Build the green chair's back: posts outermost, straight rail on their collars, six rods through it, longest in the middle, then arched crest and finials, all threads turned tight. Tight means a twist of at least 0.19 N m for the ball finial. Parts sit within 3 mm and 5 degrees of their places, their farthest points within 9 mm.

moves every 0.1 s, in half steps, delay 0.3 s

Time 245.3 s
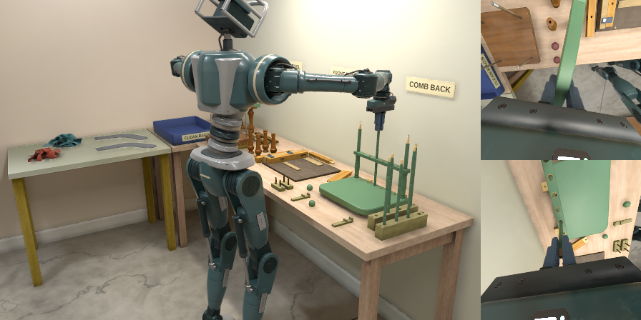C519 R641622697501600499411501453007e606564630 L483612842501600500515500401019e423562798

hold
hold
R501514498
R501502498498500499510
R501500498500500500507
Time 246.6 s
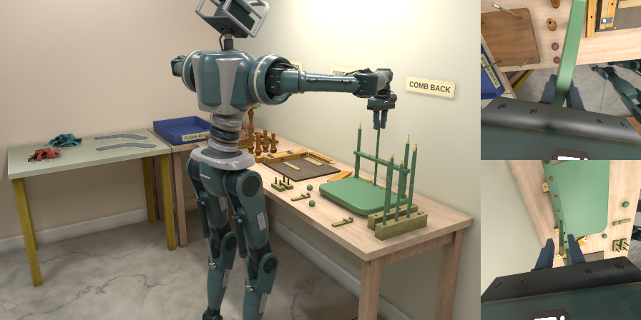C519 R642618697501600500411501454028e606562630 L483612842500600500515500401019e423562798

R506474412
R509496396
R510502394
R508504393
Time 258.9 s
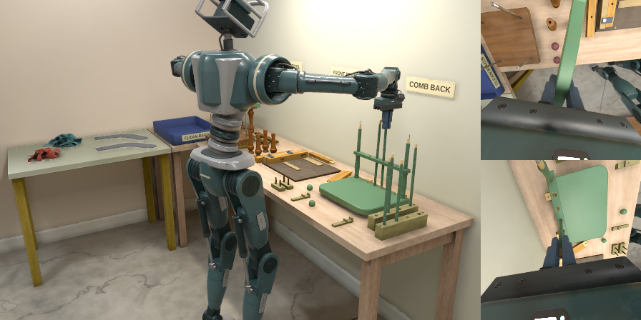C519 R646619688501600500411501454007e605564624 L483612842500600500515500401019e423562798

R502528496
R502526496
R502522496
hold
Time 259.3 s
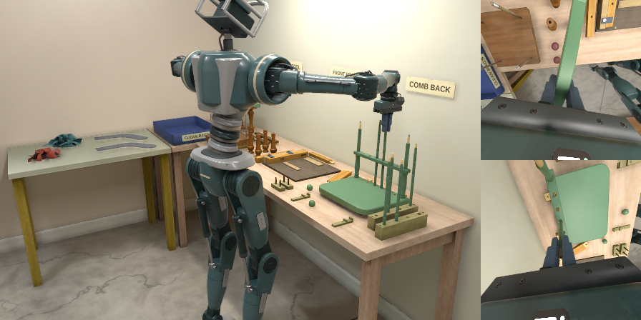C519 R646622688501600500411501454007e605565624 L483612842500600500515500401019e423562798

hold
R501512498
R500502500498500499510
R500500500500500500507
hold
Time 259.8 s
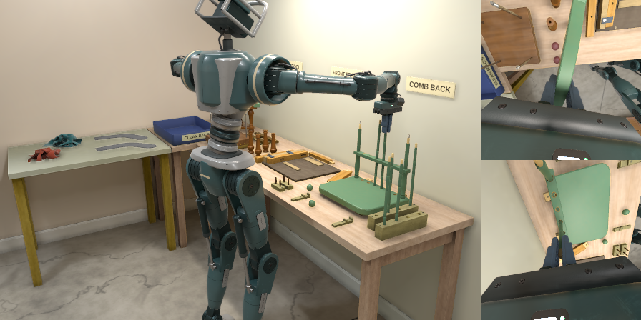C519 R646622688501600500411501454007e605565624 L483612842501600500515500401019e423562798

hold
R500496500500500500514
R502476501
R501452498
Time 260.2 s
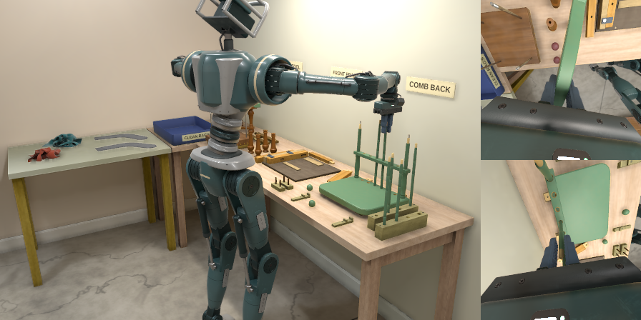C519 R646623688501600500411501454014e605565624 L483612842500600500515500401019e423562798

R501428489
R505418473
R515442442
R522478412500498500500
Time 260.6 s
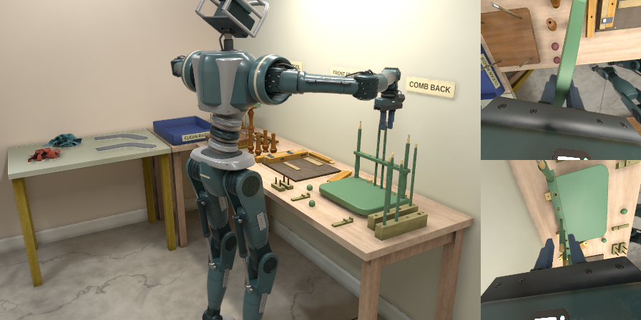C519 R646616688501600500411501454028e605562623 L483612842500600500515500401019e423562798

R527500394
R526506393
R526506393
R525506395
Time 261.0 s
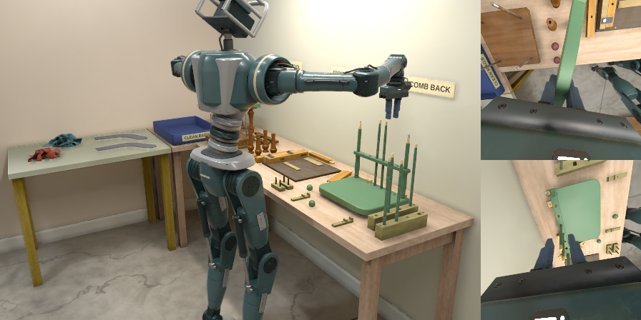C519 R649606677501600500411501454028e603560617 L483612842500600500515500401019e423562798

R526506398
R524506404
R520504425
R513504446500500500500
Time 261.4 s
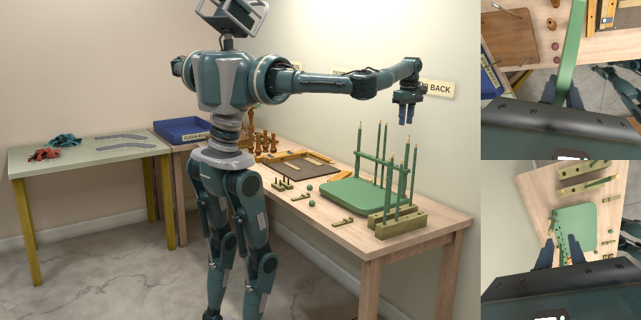C519 R655607651501600500412501453028e596560602 L483612842500600500515500401019e423562798

R508502473
hold
hold
R499500502
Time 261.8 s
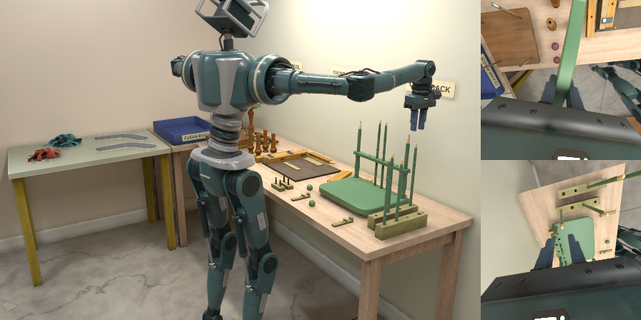C519 R659608637500600500412500453028e594560598 L483612842500600500515500401019e423562798

R500504500
R498518499
R497536501
R497556501
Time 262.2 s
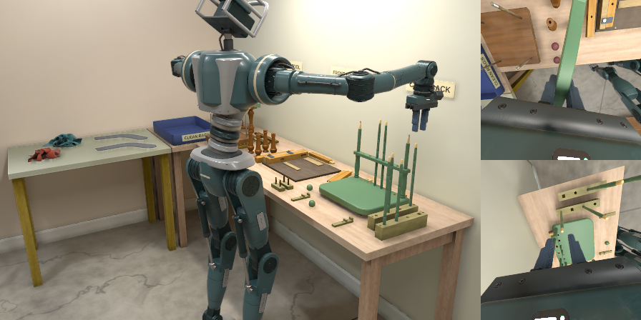C519 R659608636500600500412500453028e594560598 L483612842500600500515500401019e423562798

R497570501
R498570499e501502498
R500564500500502500500e502506505
R500550500e504506505
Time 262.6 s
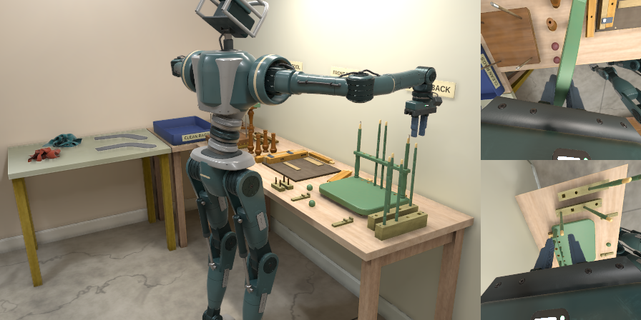C519 R659615636500600500412500453028e594561598 L483612842500600500515500401019e423562798

R498540499
R500520500
hold
hold
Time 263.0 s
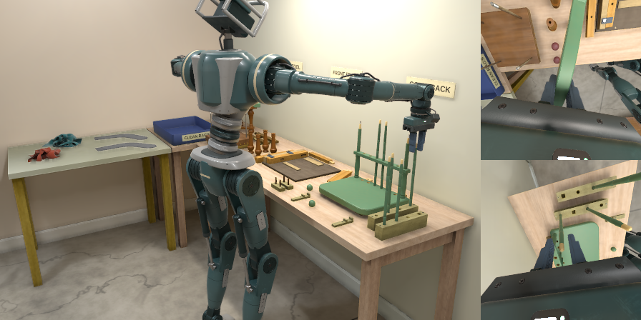C519 R658630636500600500411500454028e594563598 L483612842500600500515500401019e423562798

R500498500500500500472
hold
hold
hold
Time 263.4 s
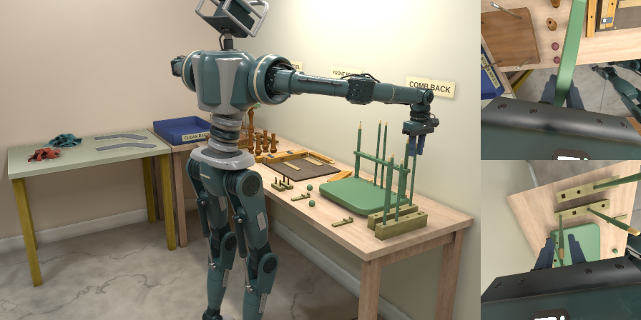C519 R658631636500600500411500454028e594563598 L483612842500600500515500401019e423561798

hold
hold
hold
hold
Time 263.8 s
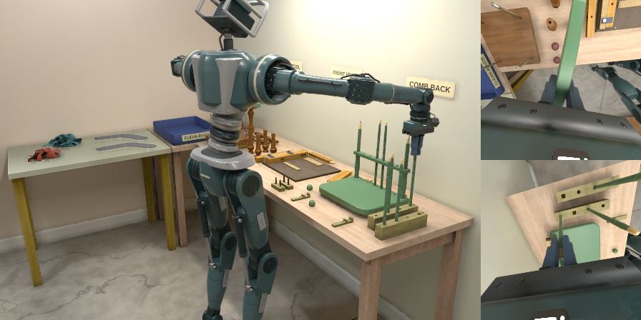C519 R658631636500600500411500454008e594563598 L483612842500600500515500401019e423561798

R500478500
R500450500
R499422502
R497404505
R489402524
R480412546
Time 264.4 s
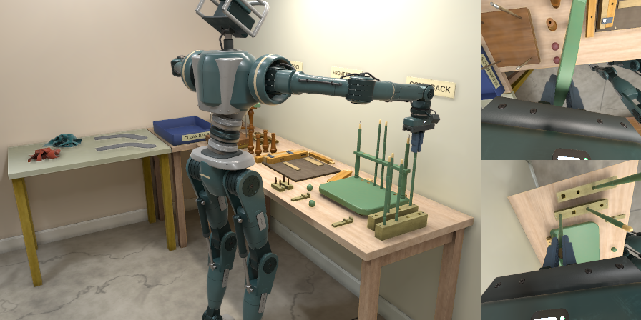C519 R658624636500600500411500454008e594561597 L483612842500600500515500401019e423561798

R469434570499498502500
R461452586
R459460594
R458462595
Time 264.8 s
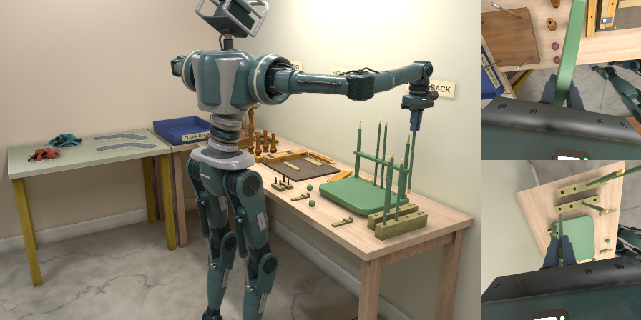C519 R656604643501600500411500454008e595559600 L483612842500600500515500401019e423561798

R458464595
R458464595e520486547
R458462595e520482552
R456462594
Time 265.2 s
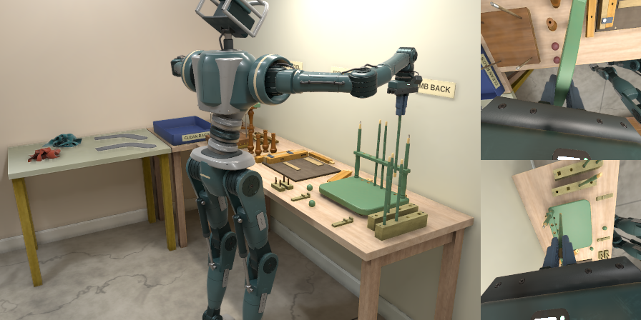C519 R648597660500600500411500454008e598558605 L483612842500600500515500401019e423561798

R458464595
R464466596
R487476595e515474585
R511490590e510470587
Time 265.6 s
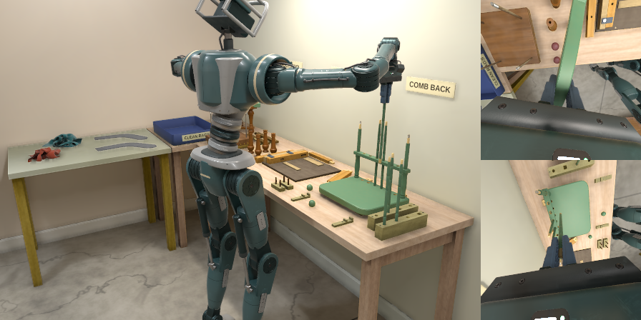C519 R638589681500600500411500454008e603555617 L483612842500600500515500401019e423561798

R518510564e503484558
R512526536
R507520513
hold
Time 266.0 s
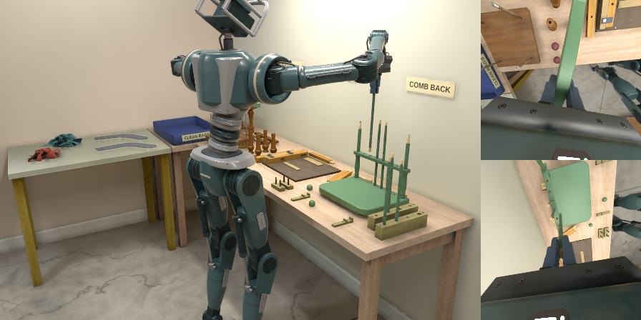C519 R635583701500600499411500454008e606550634 L483612842500600500515500401019e423561798

hold
hold
R503512499
R502524501
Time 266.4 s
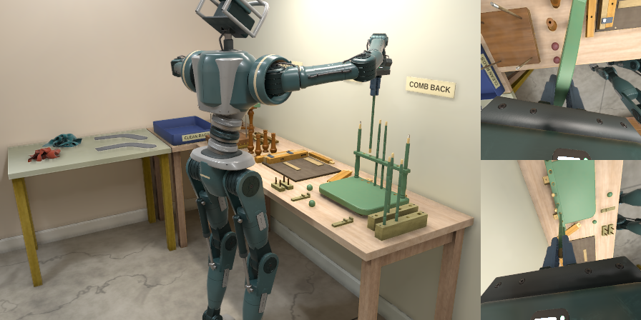C519 R637587706500600500411500454008e606550639 L483612842500600500515500401019e423562798

R502528501
R500528500
R498540499
R498556499
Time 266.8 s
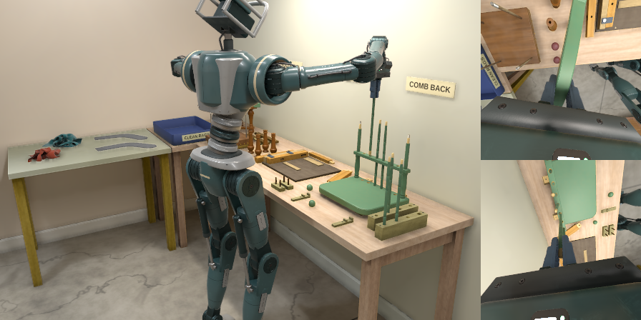C519 R637590706500600500411500454008e607551638 L483612842500600500515500401019e423562798

R500572500
R498584499
R498588499
R498582499
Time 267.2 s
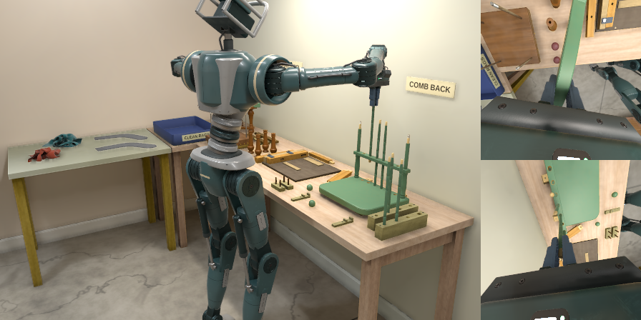C519 R637600706501600500411501453008e607555637 L483612842500600500515500401019e423562798

R500564500
R500546500
R500532500
R500526500
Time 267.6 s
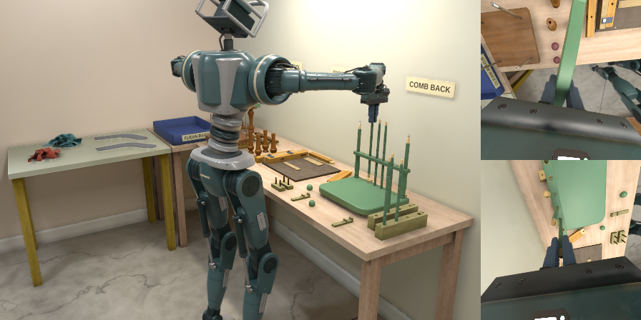C519 R637619706500600500412500453008e607563636 L483612842500600500515500401019e423562798

R500524500
R500526500500502500500
R501530498
R501528498500500500500
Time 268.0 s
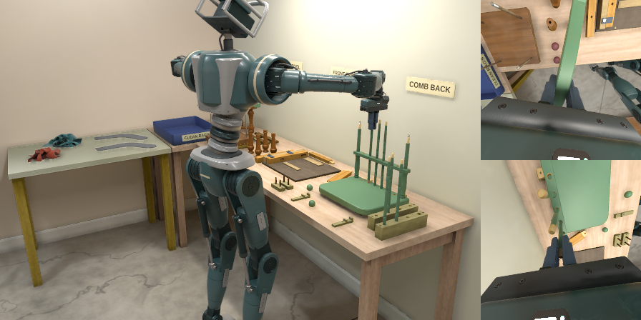C519 R637624706500600500412500453008e607565636 L483612842500600500515500401019e423562798

R501520498
hold
R501518498
hold
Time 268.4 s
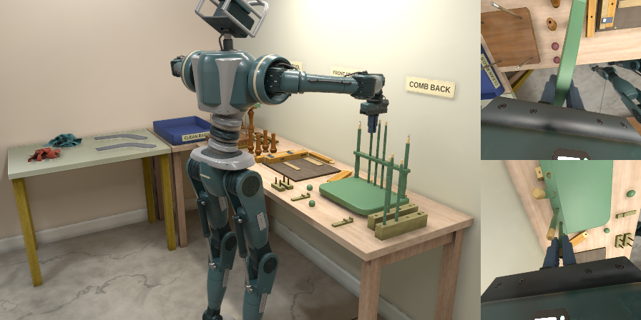C519 R637627706500600500411500454008e607566637 L483612842501600500515500401019e423562798

R501516498
R500510500
R498504499498500499510
R498502499500500500507
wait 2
R500494500500500500513
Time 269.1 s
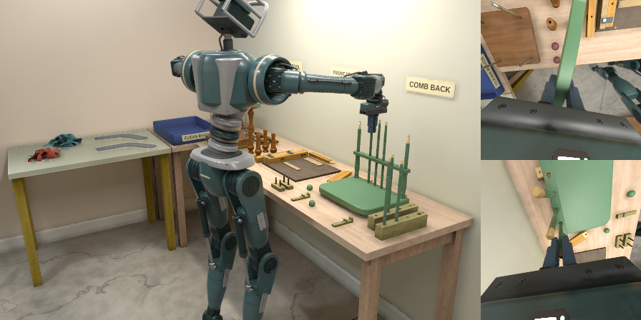C519 R637627706501600500411500454011e607566637 L483612842500600500515500401019e423562798

R502474501
R502450501
R501424498
R499408490
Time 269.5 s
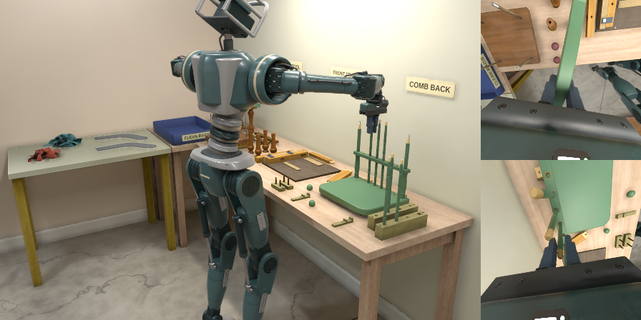C519 R637627706500600500411500454026e607566636 L483612842500600500515500401019e423562798

R495422459
R490450426
R488480400e482488406
R487496393
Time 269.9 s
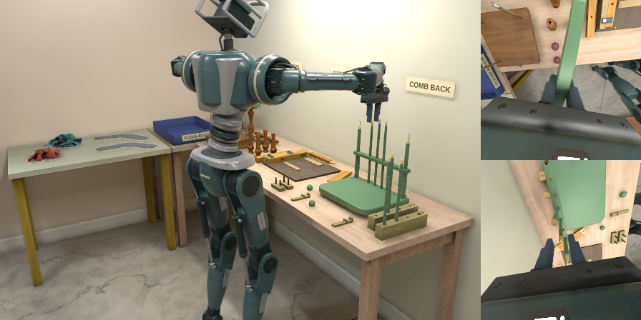C519 R637612705501600500411501454028e607561635 L483612842500600500515500401019e423562798

R486502390
R486504390
R486502390
R486502390
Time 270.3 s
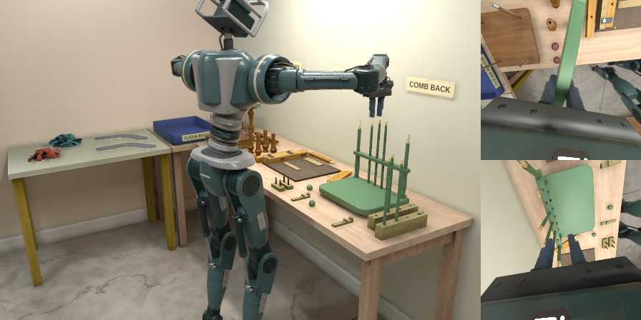C519 R634606686501600500411501454028e603558617 L483612842500600500515500401019e423561798

R486502390
R485502392
R485502392
R486504390
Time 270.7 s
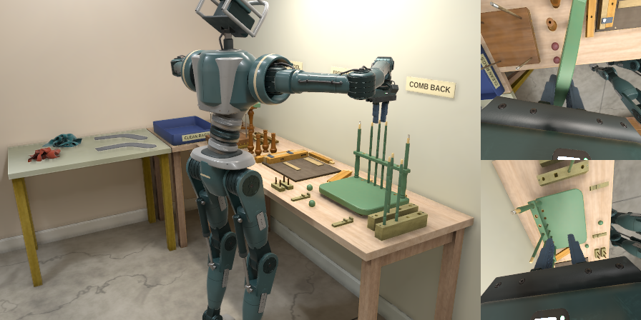C519 R631606663501600500411500454028e593559597 L483612842500600500515500401019e423561798

R486504390e430502440
R486502390e429504446
R485502392e430504453
R485502392500500500500e431502459
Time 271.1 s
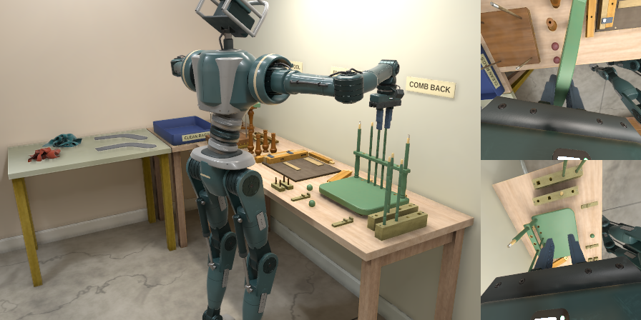C519 R628607639500600500411500454028e579558582 L483612842500600500515500401019e423561798

R486502395e436502468
R488502400e444502474
R491502420
R492502443
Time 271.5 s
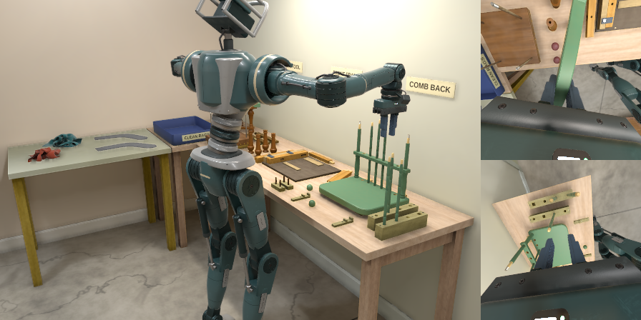C519 R625608616500600500411500454028e564559572 L483612842500600500515500401019e423561798

R495500472500500500500
hold
hold
R502500501
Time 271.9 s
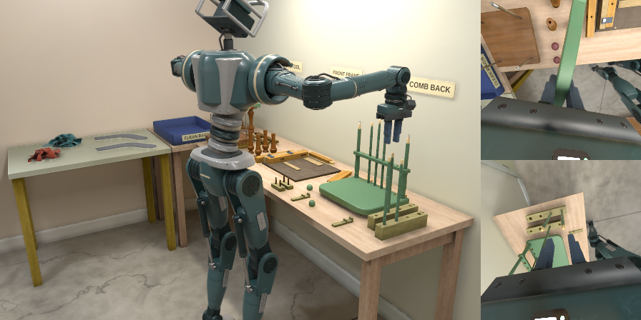C519 R623608599500600500411500454028e554559568 L483612842500600500515500401019e423561798

R500504500
R500518500
R500536500
R500556500
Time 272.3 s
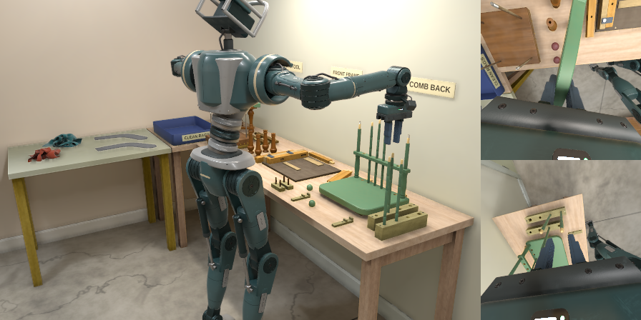C519 R623608598500600500411500454028e553559567 L483612842500600500515500401019e423561798

R498570499e501504498
R498570499e503506499
R500562500498500499500e506506501
R500552500
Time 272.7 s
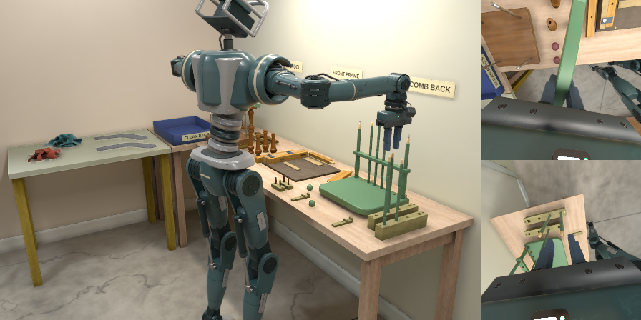C519 R623615598500600500411500454028e553559567 L483612842500600500515500401019e423561798

R500538500
R500520500
hold
hold
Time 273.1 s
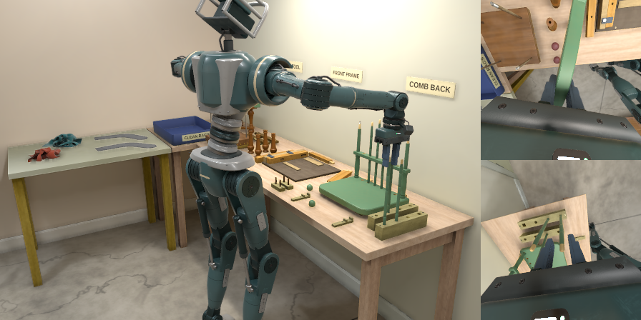C519 R622629598500600500411500454028e554560568 L483612842500600500515500401019e423562798

R500500500500500500472
hold
hold
hold
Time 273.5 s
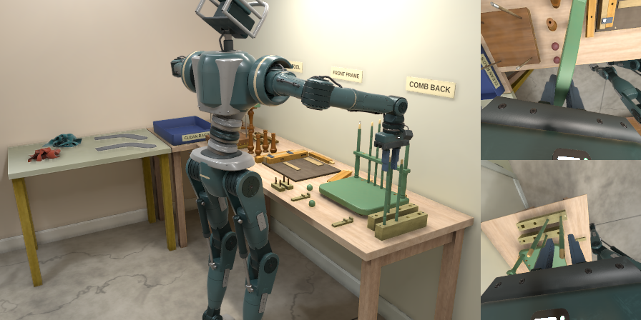C519 R622631598500600499411500454028e555560568 L483612842500600500515500401019e423562798

hold
hold
hold
hold
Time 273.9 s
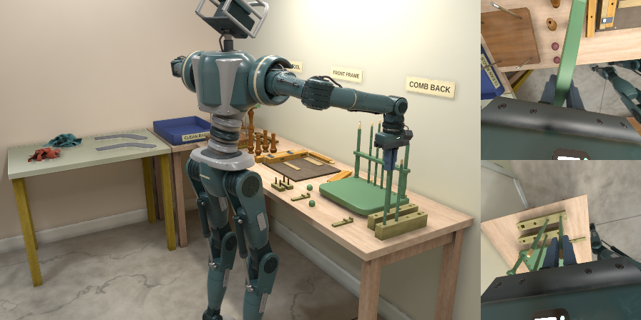C519 R622632598500600499411500454008e555560568 L483612842500600500515500401019e423562798

R500476500
R500450500
R499422502e491498495
R502408505e495504497
R505404525502500501500
R506414548
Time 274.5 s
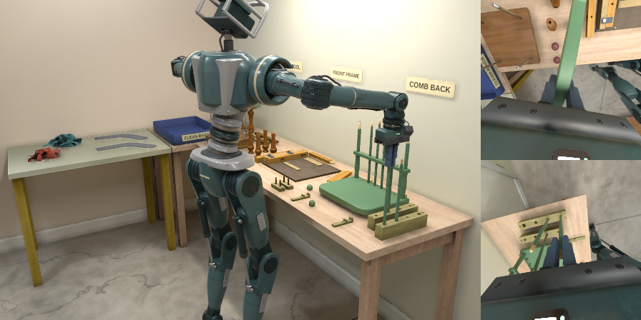C519 R622626598500600499411500454008e554559568 L483612842500600500515500401019e423562798

R511434576
R513456593
R517468603
R520470602
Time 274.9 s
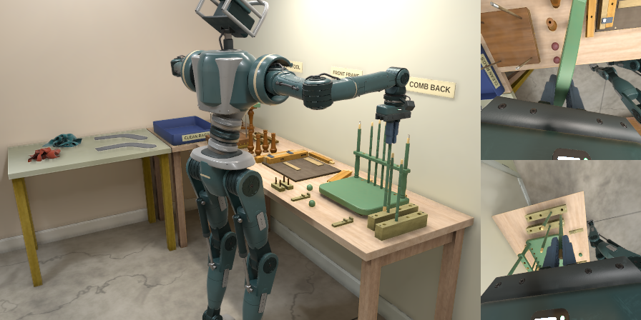C519 R623607603500600500411500454008e556559568 L483612842500600500515500401019e423561798

R527470601
R535474599500498500500
R541476597
R544476596
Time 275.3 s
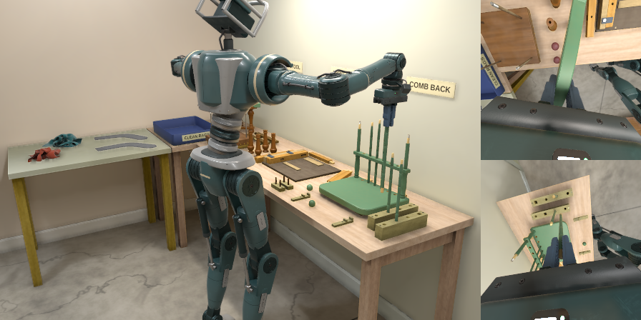C519 R627598624500600500411500454008e570558575 L483612842500600500515500401019e423561798

R544474596502500501500
R544474596e563488586 Le499500502
R545476594
R545474594
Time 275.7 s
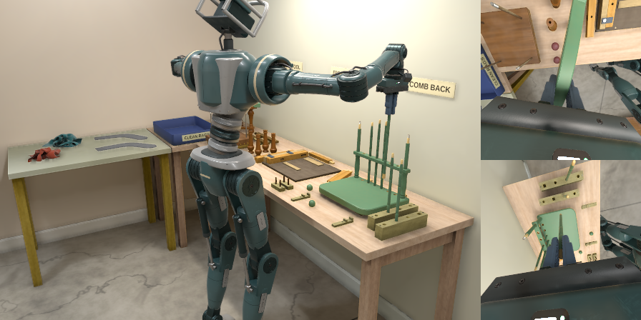C519 R635593645500600499412499453008e587558590 L483612842500600500515500401019e423561798

R543478593
R539482587
R529500561
R516518534
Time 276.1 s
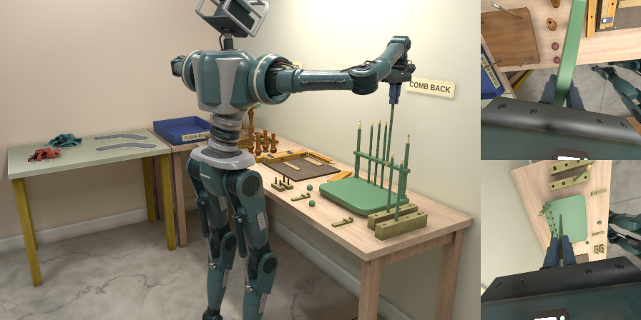C519 R644587665499600500412499453008e600555609 L483612842500600500515500401019e423561798

R508518511
hold
R500500500
hold
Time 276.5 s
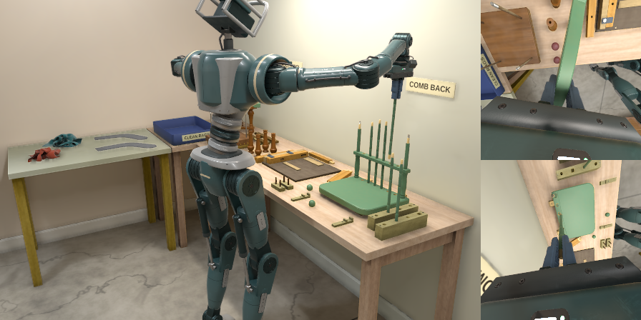C519 R651587679500600500412500453008e605554624 L483612842500600500515500401019e423561798

hold
hold
R499512497498500499500
R499524497496500498500
R501532498
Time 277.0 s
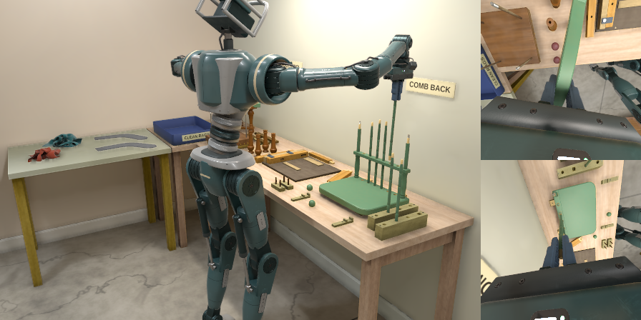C519 R651587679500600500412500453008e605554623 L483612842500600500515500401019e423561798

R500536500
R499552497
R498572499
R498588499
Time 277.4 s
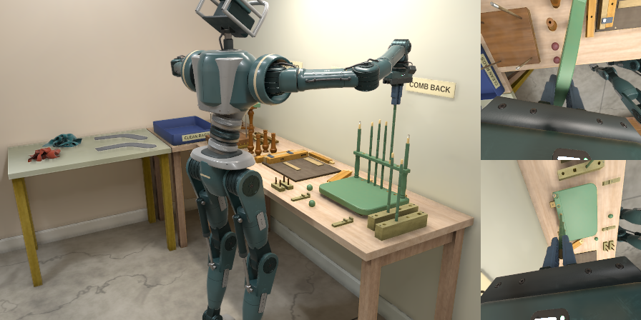C519 R651592679501600498412500453008e605556623 L483612842500600500515500401019e423561798

R500594500
R500586500500502500500
R501572498
R501552498
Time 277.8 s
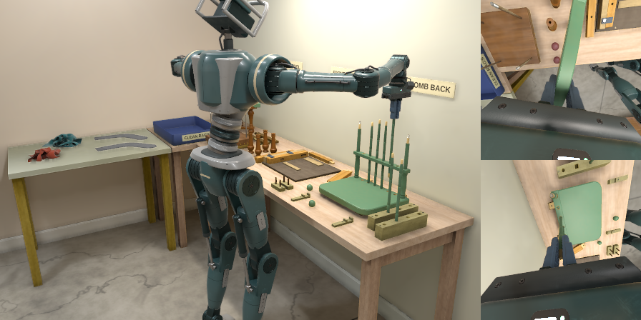C519 R651609679501600499412500453008e604561620 L483612842500600500515500401019e423561798

R500534500
R500526500e500500500
R499526497498500499500
R501528498
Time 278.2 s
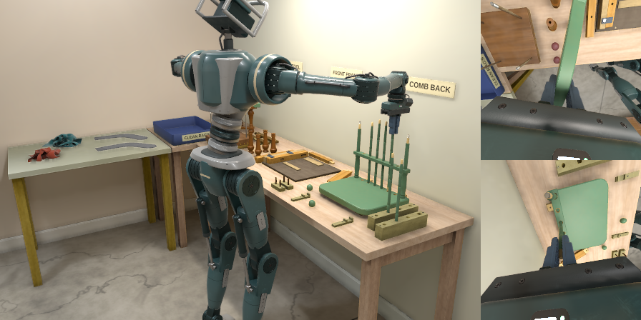C519 R651623679501600499411500454008e604566620 L483612842500600500515500401019e423561798

R501530498
R501522498
hold
hold
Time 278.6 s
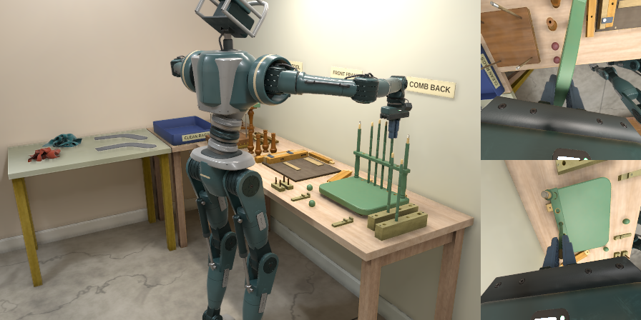C519 R651627679501600499411500454008e604566620 L483612842500600500515500401019e423562798

R501508498
R501502498498500499510
R501500498498500499507
hold
hold
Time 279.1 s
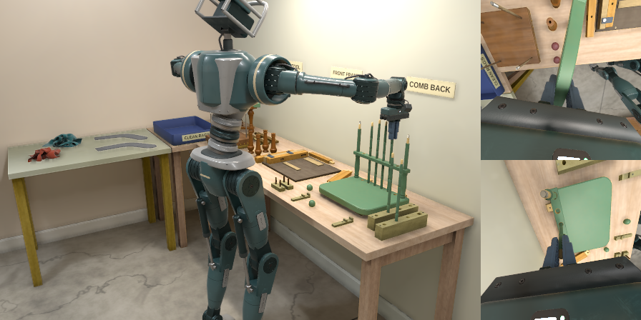C519 R651627679501600499411500454008e604567620 L483612842500600500515500401019e423562798

R498494499500500500513
R500478500
R500454500
R500426500
